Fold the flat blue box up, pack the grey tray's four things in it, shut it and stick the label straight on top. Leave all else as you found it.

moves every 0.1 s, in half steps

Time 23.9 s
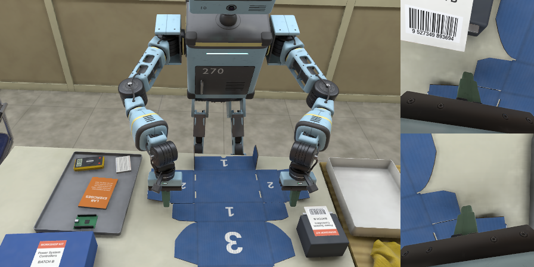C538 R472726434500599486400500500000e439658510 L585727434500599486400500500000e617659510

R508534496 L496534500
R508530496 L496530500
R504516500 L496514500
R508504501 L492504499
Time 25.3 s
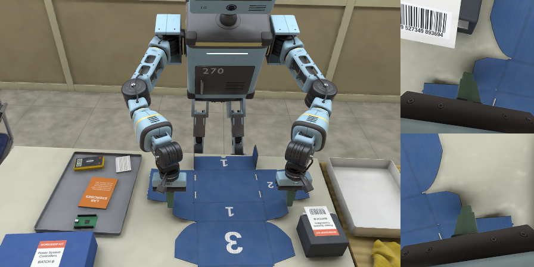C538 R476726433499599486400499500000e442659509 L582726434501599486400501500000e615658509

R522460499 L481462499
R523464500 L478466501
R516478502 L483478500
R504494501 L496496500
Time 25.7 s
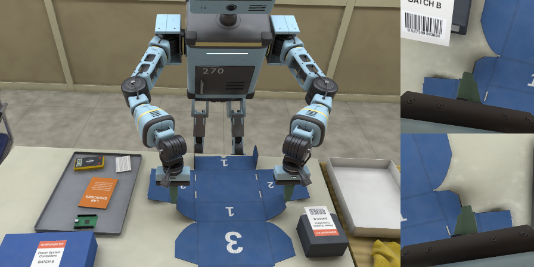C538 R479720433499599486400499500000e442656508 L579720434501599486400501500000e615655509

R479512499 L522514499
R460526498e480506508 L540528500
R467544498e489514507 L534544500
R485552499e505522504 L515552499
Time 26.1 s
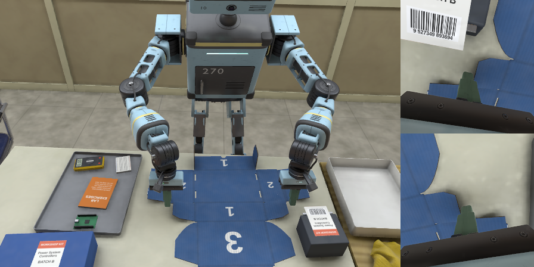C538 R473727433500599486400500499000e440658509 L585727434500599486400500500000e617658510

R497538501 L503538499
R498512499
hold
hold
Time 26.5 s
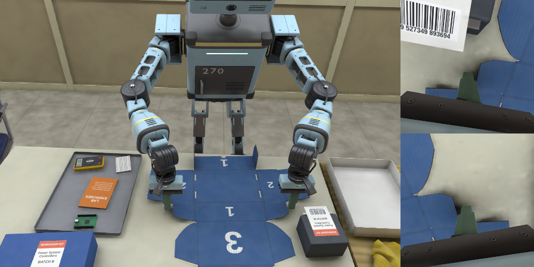C538 R472730433500599486400500500000e441660509 L585730434500599486400500500000e616660510

R511506500 L493506502
R520506499 L482504502
R523482500 L476482502
R525452501498500499500 L474454501497498501500
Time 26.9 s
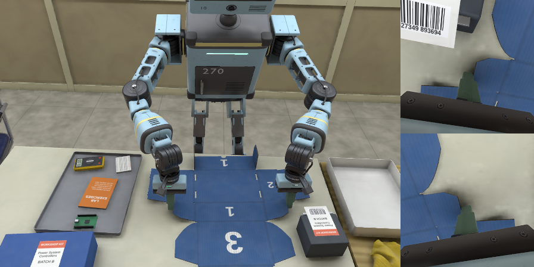C538 R476728433500599486400499500000e442660509 L582728434501599486400500499000e615660510

R536442500494498498500 L463444501496500500500
R546450502492498499500 L455450501494500500500e496474492
R555460501492500499500 L445460499491500501500e490478492
R561470501492500499500 L438472501491502501500e482486491
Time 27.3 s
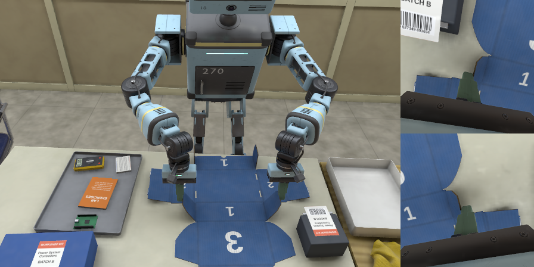C538 R486717433500598480400500499000e442655508 L572717434500598480400500499000e615655508

R568482501492500499500 L434484499491502501500
R568494501490500498500e529494491 L434494499489500500500
R566506501489500500500 L436506500489500500500
R561520501489500500500 L439520499489500500500
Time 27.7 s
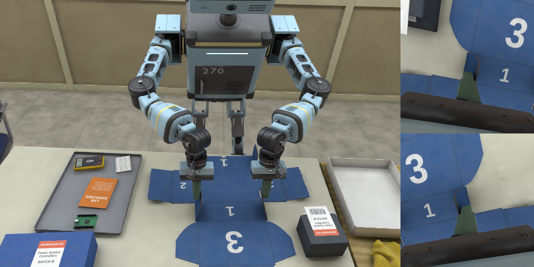C538 R500717433500596473400500499000e449654506 L558717434500596473400500499000e609654507

R555536501492500499500 L447536500492500499500
R544546501494500500500 L456544499494500500500
R530548500 L468546499
R517542500 L482542498
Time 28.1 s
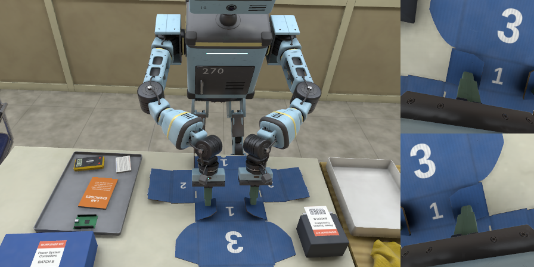C538 R509726434500595469400500499000e456659506 L549726434500595469400500499000e600659507

R509534499 L492536499
R504528500 L496528500
R502518501 L497516501
R499510502 L500510500
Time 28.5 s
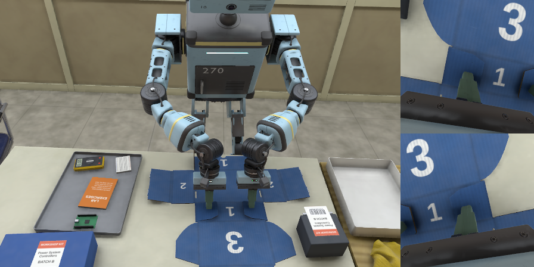C538 R509729433500595468400500499000e459662506 L548729434501595468400500499000e598662507

R489480500 L510480502
R474446501e463468495 L527446501e541466494
R449428498504500500500e450458497 L551428500506500500500
R434442501513500500500e455464501 L567442503513500500500
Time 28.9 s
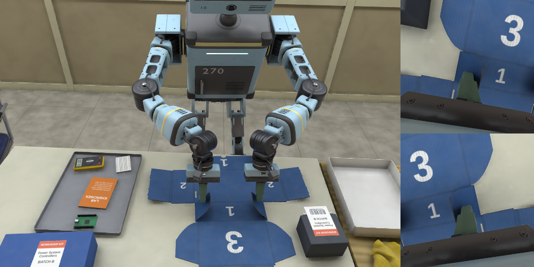C538 R502718434500596471400500499000e452657506 L556718434500596472400500499000e605656507

R421464501522500499500 L577464500519500501500
R420478503525500501500 L578476497521500501500
R442470519519500501500 L556466487504500501500
R471460538508498501540 L528454476483500500500
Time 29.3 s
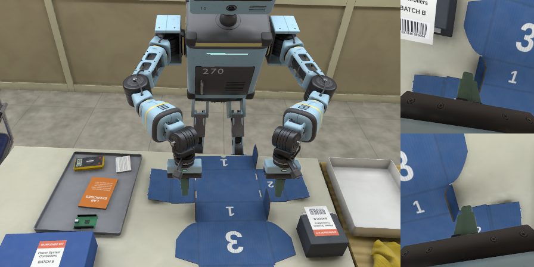C538 R488712436500599486400500499000e444652507 L570711432500598478400499499000e613652507

R502470546506486502540 L494470464481500499500
R526488544510472502540 L469498450490500498500
R540500542512464502540 L454514440494500500500
R540500542509464503540 L457512444494500500500
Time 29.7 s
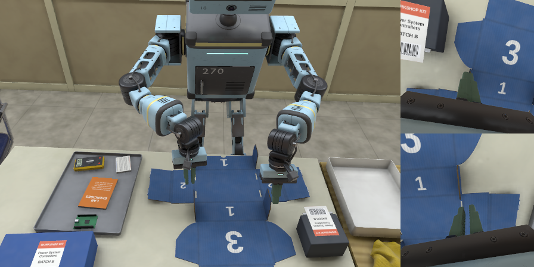C538 R493709446501600492402499478017e441651507 L564711421500595470400500499000e603651506

R540500542509466503540e512494496 L474506467
R541502540508466503540
R542506537508464503540
R540514532508464503540
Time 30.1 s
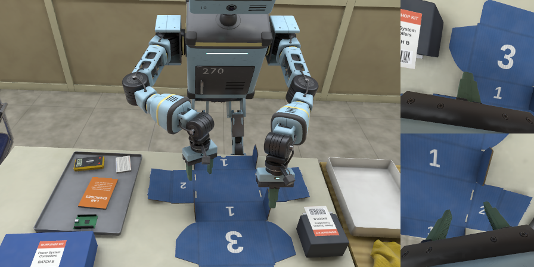C538 R502710454500600498412499453075e444651507 L562711419500595469400500499000e595651505

R542518526504464501540
R540524523502464501528
R542526520502464501500
R543530516502464501500
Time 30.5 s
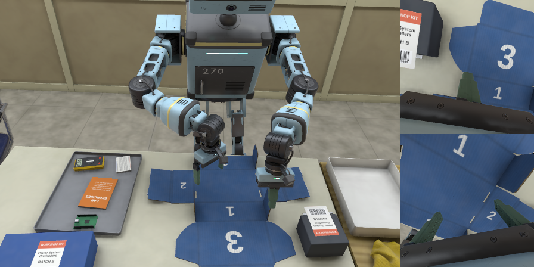C538 R510714459500600500425500433110e449653506 L561711419500595469400500499000e595651505

R544532514500464500500
R542534513500464500500
R542532513500464500500e533510497
R544534514500464500500e535510498
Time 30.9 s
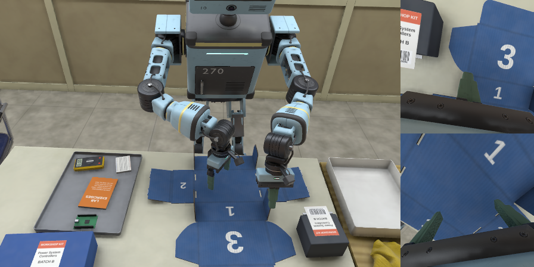C538 R520722462499600500449500414110e457657505 L561711419500595469400500499000e595651505

R544532514500464500500e533512502
R540530513500468500500e533514504
R525518507500480500500e520508503
R508506503
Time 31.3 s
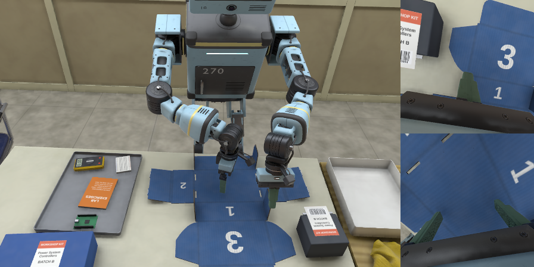C538 R527727464499600500467500406110e464659505 L562711419500595469400500499000e595651505

hold
hold
R500520500 L501524498
R501536503500498500500 L503546499500498500500
